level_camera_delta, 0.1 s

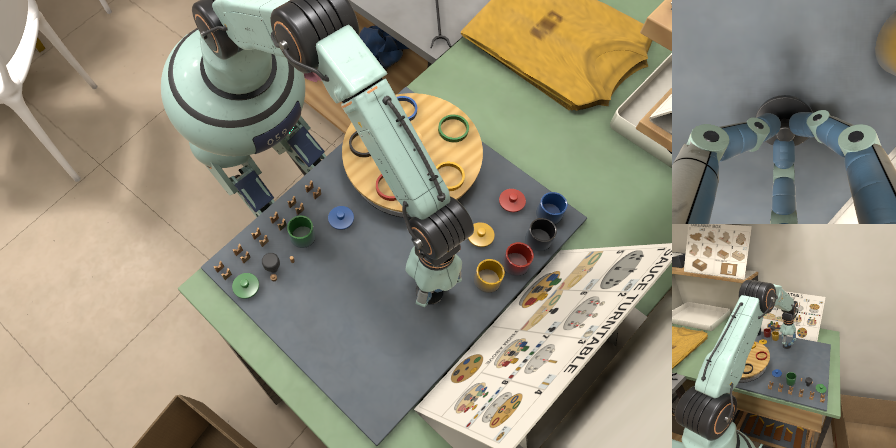R 98 1130 428, 0 100 0, 57 0 -82, 10, tips 0 -12 147, 12 7 147, -12 7 146. Base. Camera 1171, -6 89 45, 100 7 0

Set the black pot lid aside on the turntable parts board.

R500500500500500500490t500507497i491494495m509495495
